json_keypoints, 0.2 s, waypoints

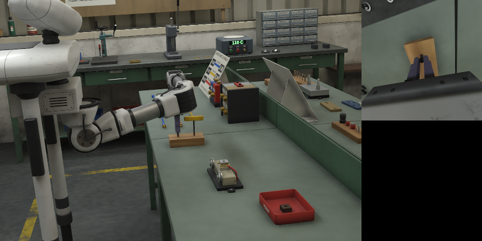R 596 460 71, 0 -1 -100, 3 100 -1, 12. Base. Camera 387 -1581 675, 11 96 -27, 99 -12 -5
{"arm": {"points": [596.4, 461.1, 191.0, 595.5, 443.9, 71.2, 596.6, 475.4, 70.8]}, "base": [0.0, 0.0, 0.000]}

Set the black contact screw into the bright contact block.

{"arm": {"points": [596.2, 461.1, 232.0, 596.8, 446.4, 112.2, 595.4, 473.0, 111.9]}, "base": [-0.2, -0.2, 0.000]}
